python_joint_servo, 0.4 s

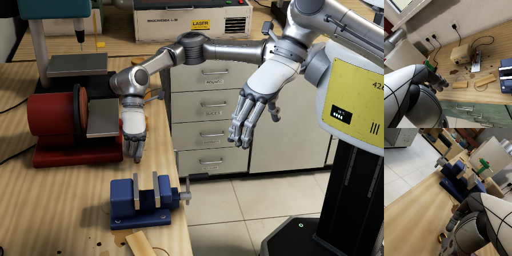R joints 29 79 -29 86 -69 56 124, 606 -426 867, 15 -1 -99, 58 81 8, 5, tips 17 35 122, 18 66 124, 6 47 80, -11 43 72. L joints 110 41 -63 85 -101 96 -114, 599 -19 1171, 0 0 -100, -100 0 0, 104, tips 9 10 133, 25 -112 135, 6 -113 135, -11 -113 131. Torso joints 604. Camera 1200 404 1645, -59 -59 -55, -71 70 1
right.servo_j([0.514, 1.384, -0.508, 1.502, -1.202, 0.973, 2.165])
right.gripper.move(0.005)
right.move_thumb(0.017, 0.035, 0.122)
right.move_index(0.018, 0.066, 0.124)
right.move_middle(0.006, 0.047, 0.080)
right.move_ring(-0.011, 0.043, 0.072)
left.servo_j([1.928, 0.721, -1.093, 1.484, -1.760, 1.681, -1.985])
left.gripper.move(0.104)
left.move_thumb(0.009, 0.010, 0.133)
left.move_index(0.025, -0.112, 0.135)
left.move_middle(0.006, -0.113, 0.135)
left.move_ring(-0.011, -0.113, 0.131)
torso.move(0.604)

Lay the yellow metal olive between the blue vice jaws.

right.servo_j([0.511, 1.378, -0.510, 1.498, -1.204, 0.968, 2.160])
right.gripper.move(0.015)
right.move_thumb(0.016, 0.028, 0.122)
right.move_index(0.017, 0.073, 0.124)
